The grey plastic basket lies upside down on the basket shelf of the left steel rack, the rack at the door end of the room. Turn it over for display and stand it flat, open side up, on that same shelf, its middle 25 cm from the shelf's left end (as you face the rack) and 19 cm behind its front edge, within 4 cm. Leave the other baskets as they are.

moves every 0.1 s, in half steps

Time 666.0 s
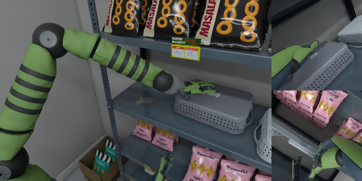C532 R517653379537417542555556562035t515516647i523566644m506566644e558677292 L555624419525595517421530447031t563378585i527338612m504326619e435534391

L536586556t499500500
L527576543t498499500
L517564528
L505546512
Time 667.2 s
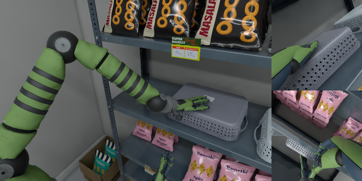C532 R517653379537417542555556562035t515516647i523566644m506566644e558677292 L548643418528594518422534448034t562378585i527335609m504322614e436540399

L412508430m500507509e455468489
L414508431i499505506m500507509e458470488
L415508434m500509510e461472484
L422508440i500505506m500510510e468472482
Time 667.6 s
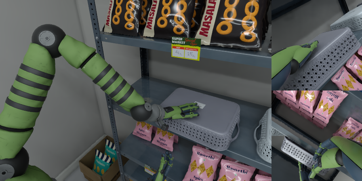C532 R517653379537417542555556562035t515516647i523566644m506566644e558677292 L533643406529594519422534448033t562378585i527337611m504323616e428534397

L435510450i500505506m500509510e475478484
L456510466m501509510
L474510482i500504505m501509510
Li500504504m501510511
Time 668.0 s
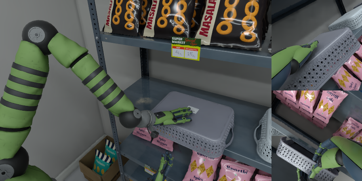C532 R517653379537417542555556562035t515516647i523566644m506566644e558677292 L526643400529594519422535448032t562378585i527337612m504324617e424531395

Li500503503
Lm501511511
Li500505505
R505500506 L493506496m501511512
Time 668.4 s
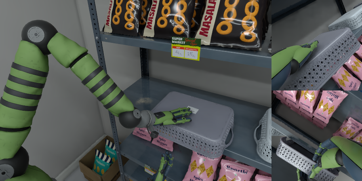C532 R517653379537417542555556562035t515516647i523566644m506566644e558677292 L525642399529594519422534448031t562378585i527338612m504325617e424531395

R513500512502498499500 L491498495m501511512
R529500527506494495500 L488484492m501511512
R546498541508490494500i500499500 L484468489
R555490547509490492500t500503501i500498500m500499500 L474452482i499501501
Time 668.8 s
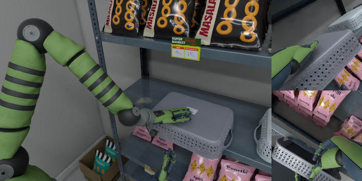C532 R521654382535416541554554565035t515516647i523566644m506566644e561674292 L524640399528594518422533448027t562378585i527341616m505329622e421529393

R552476544508492494500t500507501i500496499m500498500 L460442472i500497497m500507506
R538460534506494495500t500502500i500499500m500499500 L440438457499498504500i500496496m499497497
R522446523t500508500i499494498m500497499 L421442443m499491491
R513436514t500499499i500499500m500498500 L410444438499498504500m499491490
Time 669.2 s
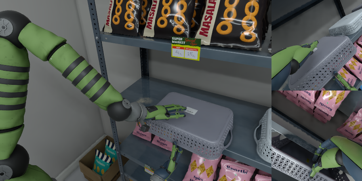C532 R530648390529412538553548570028t515520647i523562643m506564643e566667292 L515629392526595517421531447028t562378585i527338613m504332625e409521385

R507434512t500505500i500497499m500498499 L405444439497498503500m500495494
R505444510t500506500i500496499m500497499 L409436448
R502458507t500499500i500502501m500500501 L416424461499496502500m500499499
R499476502t500498499i501498501m500497501 L424410476499496502500
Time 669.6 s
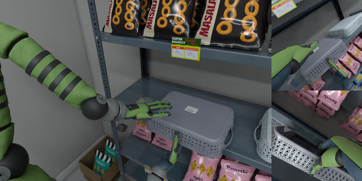C532 R531637392529413539553549570019t515525647i523558642m506561643e568663294 L498618382525595517422530445030t562378585i527338612m504327619e388515375

Rm500497501 L432396491499496504500
R498496499t500499500i500496501m500495500 L437388500497498503500
Ri500496500m500495500 L442382506497498503500
Ri500495500m500495500 L441382508
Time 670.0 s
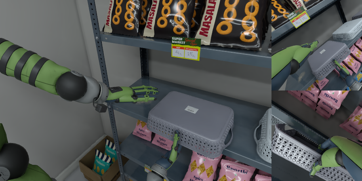C532 R531636392529413539553549570019t515522647i523556644m506556644e569663294 L486598382523596516422528444030t562378585i527338612m504327619e364517365

Ri500495500m500495500 L442382506499496504500
Ri500495500m500495500 L440382505
Ri500495500m500495500 L440382505499496504500
Ri500495500m500495500 L442382506
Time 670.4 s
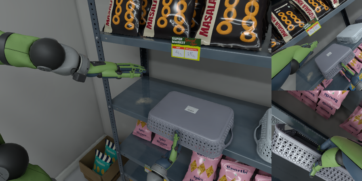C532 R531636392529413539553549570014t515522647i523550644m506551644e569663294 L477580383522596516423527442030t562378585i527338612m504327619e348521359

Ri500495500m500495500 L442382506499498504500
Rt500506500i499497498m500499499 L446390505499498504500
Rt501520500i497491495m500495497 L451402504497496503500
Rt502535497i495484491m500492495 L462424503
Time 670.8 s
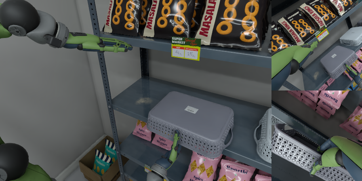C532 R531636392529413539553549570006t515525647i523545643m506546643e569663294 L467559385520597515423525441030t562378585i527338612m504327619e340525358

Rt503540493i495480488m499489494 L472444502
Ri496479488 L483468501
Ri497477487m499488493 L492484500
R499496498i495478487
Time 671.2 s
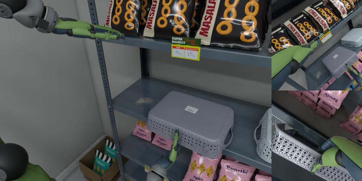C532 R531636392529413539553549570000t514531647i522544643m505545643e569663294 L462549385519597515424524440030t562378585i527338612m504327619e339526358

R497490495e505490504
R495478490e508488502
R490466485
R488462484
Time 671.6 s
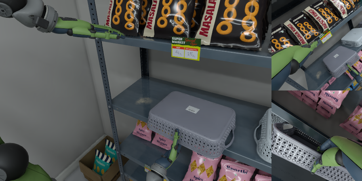C532 R531633391530413539552549570000t515531647i523544643m506546643e569661294 L462549385519597515424524440030t562378585i527338612m504327619e339526358

R489466486
R492476491
hold
hold
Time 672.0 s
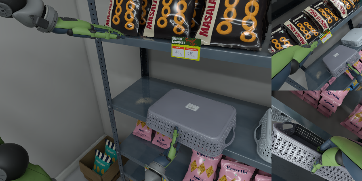C532 R529629389530413539552549569000t515531647i523544643m506546643e570660295 L462549385519597515424524440030t562378585i527338612m504327619e339526358

R499498498503500497500
hold
hold
hold
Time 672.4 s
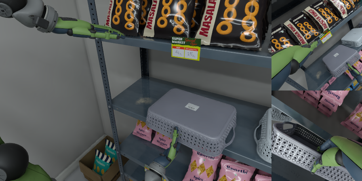C532 R529629389529412539553548570000t515531647i523544643m506546643e570660295 L462549385519597515424524440030t562378585i527338612m504327619e339526358

hold
hold
L499500498
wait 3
R488494497503498497500
R474488495504496495500
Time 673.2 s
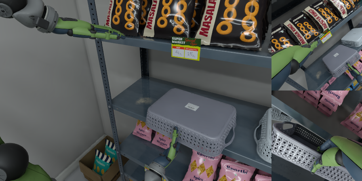C532 R528628389528412538553548570000t515531647i523544643m506546643e570660295 L462549385519597515424524440030t562378585i527338612m504327619e339526358

R442476491506492487500
R414464487510486480500
R399460483516480473500
R400464479519478470500
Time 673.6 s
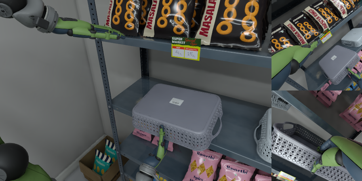C532 R513622387514407535551537578000t515531647i523544643m506546643e569659301 L462549385519597515424524439030t562378585i527338612m504327619e339526358

R406470479520476468500
R408476481520474468500
R405484483516472467500
R396494484513472464500t505537493i494479488
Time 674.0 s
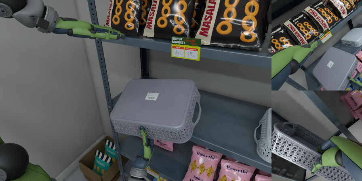C532 R494619383491404526543519588000t515531647i523544643m506546643e569654309 L462549385519597515424524440030t562378585i527338612m504327619e339526358

R387498488507474462500
R382500490504474464500
R378498496502476465500e477470572
R377496501502478465500i495477487e473468578
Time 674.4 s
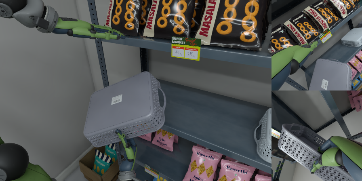C532 R471619382466408521531510595000t516532647i522546643m506544642e567649320 L462549385519597515424524439030t562378585i527338612m504327619e339526358

R378490510498480464500e471462579
R382488518495482461500e470454575
R387484523493484458500t503537493i495476486m499491495e473444569
R390482526494488457500e469436570
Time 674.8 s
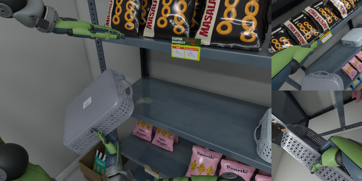C532 R448618386443420519522507597000t516532647i522546644m505544642e562642334 L462549385519597515424524440030t562378585i527338612m504327619e339526358

R391480531492492456500e465432571
R390478533490496455500e455422576
R390478533490498455500e449420575
R395478532490502455500t502536492i495475485e443414573
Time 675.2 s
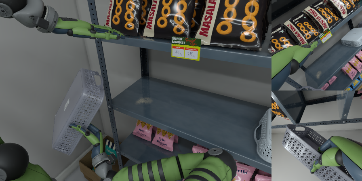C532 R427616392423440521521507598000t516532647i522546644m505543642e554628347 L462549385519597515424524439030t562378585i527338612m504327619e339526358

R406480529491508458500e441412568
R417480528491512458500
R428482525491516458500t501537493m501493497
R438482521491518458500
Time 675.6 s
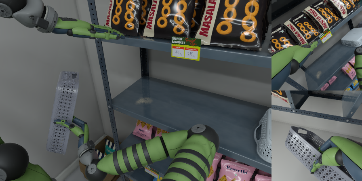C532 R412614398412464530530506595000t516531647i521546644m506542642e543612359 L462549385519597515424524439030t562378585i527338612m504327619e339526358

R445484517491520460500
R452484515493520460500
R459486511493522460500
R466484509493522460500
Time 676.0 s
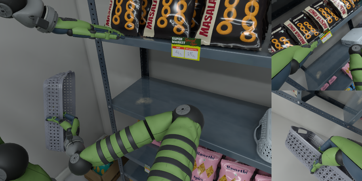C532 R403614402410489543543502590000t516531647i521546644m506542642e531595365 L462549385519597515424524439030t562378585i527338612m504327619e339526358

R473482500492522462500
R478480496492522462500t499537493
R487480488492520462500
R494476484493520460500
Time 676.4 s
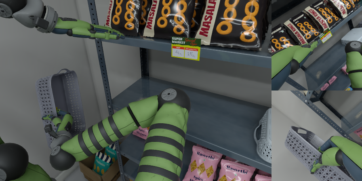C532 R400612402417513554554496584000t516531647i521546644m506542642e520580365 L462549385519597515424524439030t562378585i527338612m504327619e339526358

R503474476491520460500
R510472472491520460500
R520472468490520462500
R529472467490520462500e476430468
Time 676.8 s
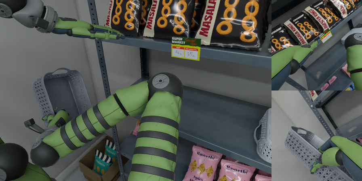C532 R403609398430536562562487577000t516531646i521546644m506542642e513564361 L462549385519597515424524439030t562378585i527338612m504327619e339526358

R540472464488522461500e483434464
R547470462488522461500e488436461
R555470460488522463500e494428448
R563472462486522463500e495408426
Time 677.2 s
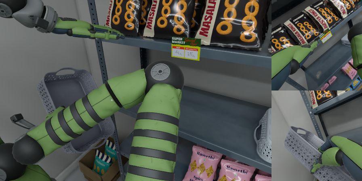C532 R413605392450556566568478570000t516531646i521546644m506542642e511552354 L462549385519597514424524439030t562378585i527338612m504327619e339526358

R571474464485524464500t498537493m499494497e495392403
R577472464485526464500e500402400
R589472468485526466500e512426408
R598476470483526466500e519432399
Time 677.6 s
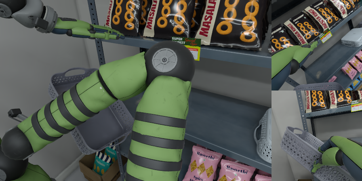C532 R429601386474571566573470562000t515531646i521546644m506543643e511536337 L462549385519597515424524439030t562378585i527338612m504327619e339526358

R609478478483526466500e527442400
R616482480483526466500e533456410
R618484487483526466500e538472428
R623488494482524468500e539482438
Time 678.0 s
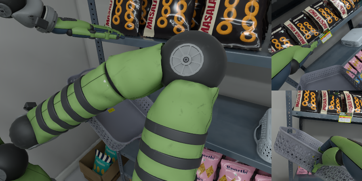C532 R451599382499581559575461554000t513531646i521545643m506545644e517527320 L462549385519597515424524440030t562378585i527338612m504327619e339526358

R621492506485522466500i495477485m499491495e533488445
R621498514485520466500e517482440
R617506528486518469500e509486455
R613512539489516472500t503536494i494479487m500489493e514496479
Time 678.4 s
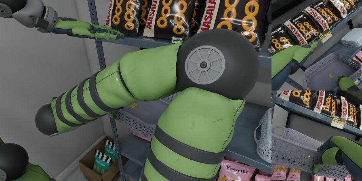C532 R474600385522585548573452550000t511531646i522543642m505547645e521524310 L462549385519597515424524440030t562378585i527338612m504327619e339526358

R610522553491512472500e524512509
R606528564493508475500t505536494i494481488m500486492e531524524
R595534576495502480500i494482489m500485491e535532537
R583536587498498485500e537538546
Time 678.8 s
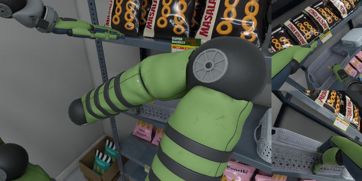C532 R494605397536583542568445550000t510531646i523542642m505548645e527528312 L462549385519597515424524440030t562378585i527338612m504327619e339526358

R568540597501494490500t507536494i494483489e536544554
R557544604502492494500e533550558
R545548609501490498500e530554561
R536552611500490500500t508536494m500484490e527558564
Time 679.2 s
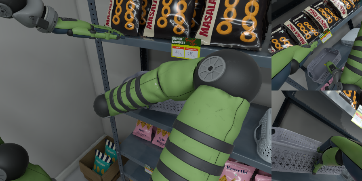C532 R505614417537583542564444553000t511532646i523542642m506548645e533536322 L462549385519597515424524440030t562378585i527338612m504327619e339526358

R528554612499492502500e521562571
R519558612499494504500e514566573
R514562610498496506500t508536494m495483489e507570575
R510566603498496508500
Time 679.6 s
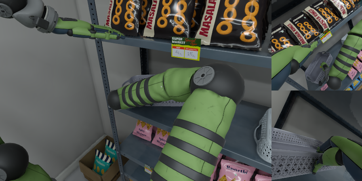C532 R509625437533585541563448557000t511532646i523541642m511548645e536548336 L462549385519597515424524439030t562378585i527338612m504327619e339526358

R504562578498496508500t509536495m494481488
R500554550498498508500
R497544526496498505500t510536494i494483490m494480487
R497536516496498505500
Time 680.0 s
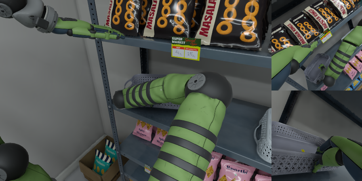C532 R510635446529588538565452559000t512532647i523542642m509548645e536557344 L462549385519597515424524439030t562378585i527338612m504327619e339526358

R499524510
R501518504t511536493
R499508502499500502500
hold
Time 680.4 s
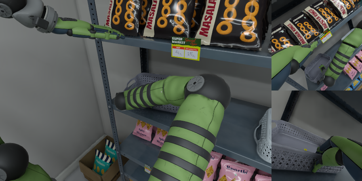C532 R509639448528588538565454560000t513532647i523542643m508548645e536560346 L462549385519597515424524439030t562378585i527338612m504327619e339526358

hold
Rt512536493
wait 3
R501500496
R502500494t512536493m496479486
hold
hold
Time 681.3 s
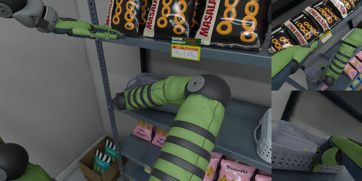C532 R509639448527588539565454560000t514533647i524543643m508548645e536560346 L462549385519597515424524439030t562378585i527338612m504327619e339526358

hold
R501492498t513536493
R499488498498506501500
R490488497498514501500e485506514
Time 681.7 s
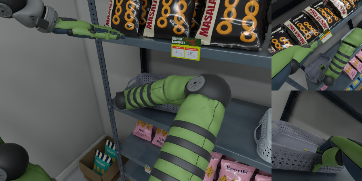C532 R510638447528588538566454559000t514532647i524543643m508548645e536559346 L462549385519597515424524439030t562378585i527338612m504327619e339526358

R484494497498522499500
R484502497498520499500
R492508498498514499500
Rt513536493m497480486
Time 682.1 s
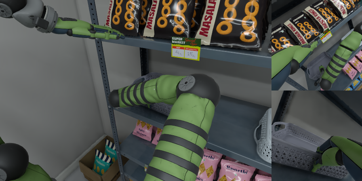C532 R507639447532589534572454552000t515532647i524544643m508547644e532561350 L462549385519597515424524439030t562378585i527338612m504327619e339526358

hold
hold
R499500498500500500500t510527496i495486492m498485491
Rt503509499i498495497m500495497
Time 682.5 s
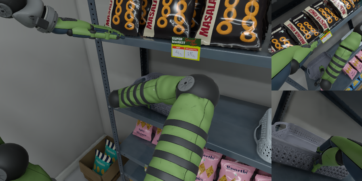C532 R507639447532588534572454552000t515532647i524544643m504547644e531562350 L462549385519597515424524439030t562378585i527338612m504327619e339526358

Rt500499500i500501500m502500500
Rt500499500i500501500m502501500
Rt500499501i500501500m501502500
Rt500499500i500501499m500502499
Rt500494500i500506499m500507499
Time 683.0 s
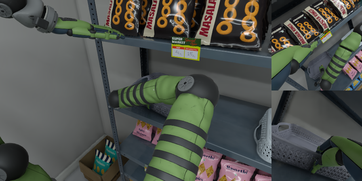C532 R507639447532589534572454552004t515530647i524547644m507550645e531562350 L462549385519597515424524439030t562378585i527338612m504327619e339526358

Rt500485499i500517499m500513499
Rt500487499i499515500
Rt500494500i499509501
R501496496i499503501m499503501
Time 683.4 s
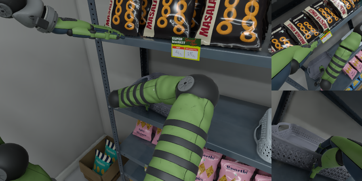C532 R507639447532589534572454552031t515516647i524563643m507562643e531562350 L462549385519597515424524439030t562378585i527338612m504327619e339526358

R499490496t500502500
R498480493t500498499i500503500m499504500
R496466493i500503500
R495452490i500503500
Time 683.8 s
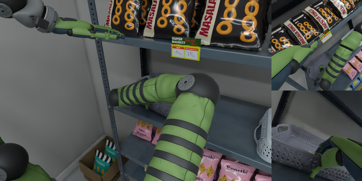C532 R507636447532589534572454552034t515517647i523566644m506566644e531560349 L462549385519597515424524439030t562378585i527338612m504327619e339526358

R491436487t500494500i500505500m500505500
R487428482t500496500i500502500m500502500e497464474
R477428472t500492499i500506500m500506500e495464474
R468436459t500497500i500502500m500502500e493464473
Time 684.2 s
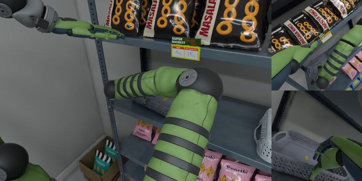C532 R505624444532589534572454552043t515512646i523570644m506570644e530554345 L462549385519597515424524440030t562378585i527338612m504327619e339526358

R454446443t500493499i500507500m500507500e487460473
R442454429t500497500i500502500m500502500e483460474
R430464417t500493499i500507500m500507500e478462477
R426470412t500497500i500502500m500502500e475464480
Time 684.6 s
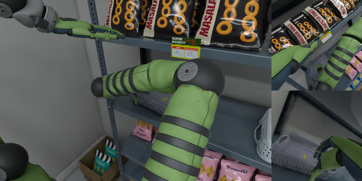C532 R495616432532588534572454552055t515506646i523576644m506576644e528546340 L462549385519597515424524439030t562378585i527338612m504327619e339526358

R431476415t500493499i500507500m500507500e473468484
R440478426t500498500i500502500m500502500e475474486
R456484445t500493499i500507500m500507500
R469488462t500494499i500506500m500506500
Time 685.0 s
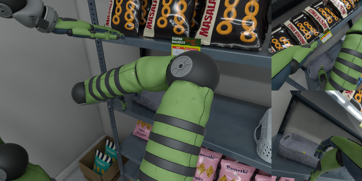C532 R483612419532588534572454552067t515500645i523581644m506582644e523541337 L462549385519597515424524439030t562378585i527338612m504327619e339526358

R485494479
hold
hold
hold
hold
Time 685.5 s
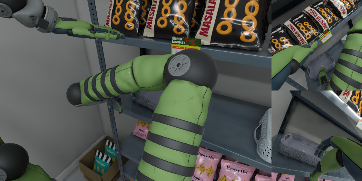C532 R482611417532589534572454552077t515495644i523586644m506587644e522540337 L462549385519597515424524439030t562378585i527338612m504327619e339526358

hold
R499498496
hold
hold
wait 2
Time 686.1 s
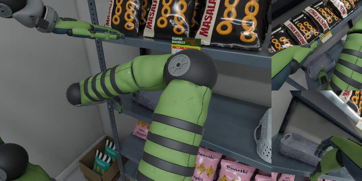C532 R481611417532589534572454552077t515495644i523586644m506587644e522540337 L462549385519597515424524439030t562378585i527338612m504327619e339526358

hold
hold
hold
hold
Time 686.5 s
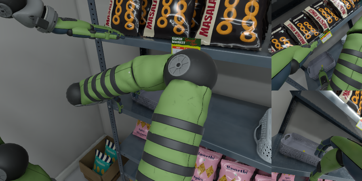C532 R481611417532589534572454552077t515495644i523586644m506587644e522540337 L462549385519597515424524439030t562378585i527338612m504327619e339526358

done
